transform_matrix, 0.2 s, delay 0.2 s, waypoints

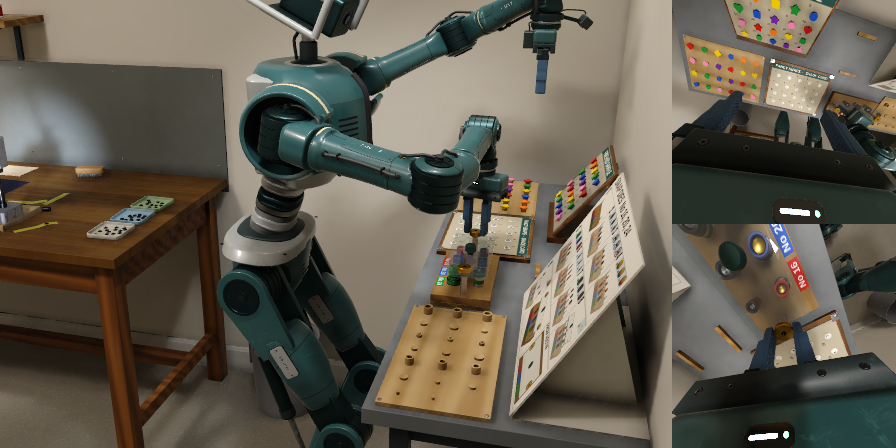R 395 -22 79, 0 0 -100, -95 30 0, 25. L 501 226 343, 0 0 -100, 0 -100 0, 110. Base. Camera 500 -1527 655, -25 90 -36, 97 26 -1
right matrix: -0.304 -0.953 -0.002 0.395 -0.953 0.304 -0.004 -0.022 0.004 0.001 -1.000 0.079; gripper: 0.025
left matrix: 1.000 0.001 0.001 0.501 0.001 -1.000 0.000 0.226 0.001 0.000 -1.000 0.343; gripper: 0.110
base: 0.000 0.000 0.000

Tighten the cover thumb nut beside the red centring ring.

right matrix: -0.969 -0.246 -0.002 0.395 -0.246 0.969 0.000 -0.022 0.002 0.001 -1.000 0.079; gripper: 0.018
left matrix: 1.000 0.000 0.001 0.501 0.000 -1.000 -0.001 0.226 0.001 0.001 -1.000 0.342
